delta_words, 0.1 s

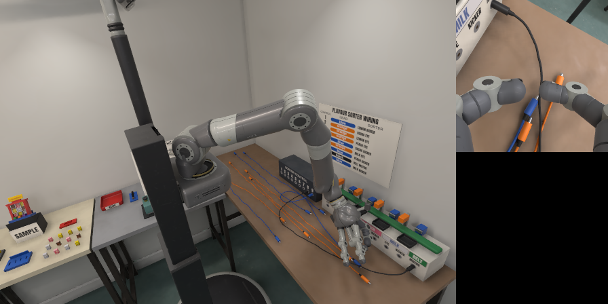R 421 791 630, 38 71 -59, -68 -21 -70, 13, tips 0 -19 158, 30 125 157, 0 17 160, -30 125 157. Base. Camera 882, -6 45 89, 99 14 0

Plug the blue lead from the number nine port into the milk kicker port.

R left 13 down 8 away 13 tipaway 1 cw 9 tipright 1 open 1t500500500i500500500m500501501r500500501 B500500500
